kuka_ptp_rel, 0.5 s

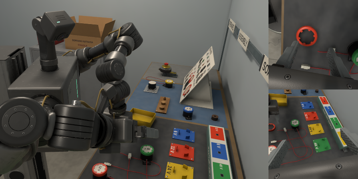R joints 73 105 -24 130 -56 41 -98, 349 -393 289, 58 61 -54, 81 -45 37, 110. L joints 124 -18 -96 107 -64 25 107, 315 -115 64, 0 0 -100, 93 -37 0, 61. Torso joints 594. Base. Camera 301 -847 633, 9 90 -43, 100 -8 4

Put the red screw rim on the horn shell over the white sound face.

R: PTP_REL {A1 0.14, A2 0.12, A3 -0.31, A4 0.02, A5 0.15, A6 -0.01, A7 -0.08}
L: PTP_REL {A1 -3.78, A2 -1.03, A3 -2.78, A4 5.14, A5 2.08, A6 -6.34, A7 4.53}
